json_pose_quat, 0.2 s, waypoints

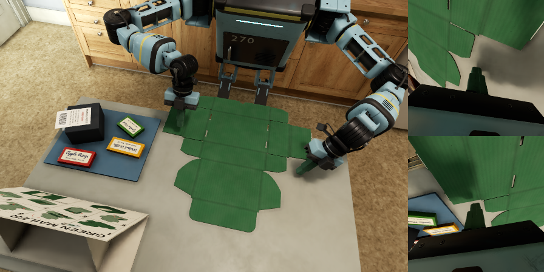R 520 -216 941, 35 0 -94, 1 100 0, 0. L 612 217 921, 21 -46 -86, -4 88 -48, 0. Base. Camera 1117 -37 1714, -58 -9 -81, -20 98 3
{"right": {"position": [0.520, -0.216, 0.941], "rotation": [0.176, 0.007, 0.984, -0.001], "gripper": 0.000}, "left": {"position": [0.612, 0.217, 0.921], "rotation": [0.096, -0.047, 0.964, -0.243], "gripper": 0.000}, "base": [0.000, 0.000, 0.000]}

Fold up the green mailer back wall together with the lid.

{"right": {"position": [0.508, -0.200, 0.945], "rotation": [0.187, 0.006, 0.982, -0.004]}, "left": {"position": [0.629, 0.211, 0.918], "rotation": [0.077, -0.065, 0.943, -0.316]}}
